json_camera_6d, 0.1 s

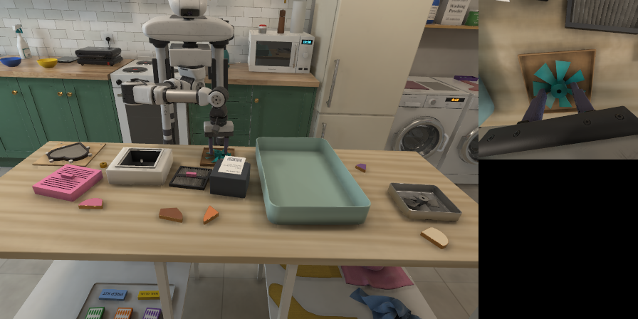R -84 -36 1129, -4 87 50, -99 5 -16, 48. Base. Camera 567, 3 -87 -50
{"arm": {"position": [-0.084, -0.036, 1.129], "rotation": [0.166, 0.498, -0.851, -0.985, 0.048, -0.164], "gripper": 0.048}, "base": [0.000, 0.000, 0.000]}

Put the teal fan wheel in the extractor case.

{"arm": {"position": [-0.085, -0.034, 1.129], "rotation": [0.165, 0.497, -0.852, -0.985, 0.048, -0.163], "gripper": 0.008}, "base": [0.000, 0.000, 0.000]}
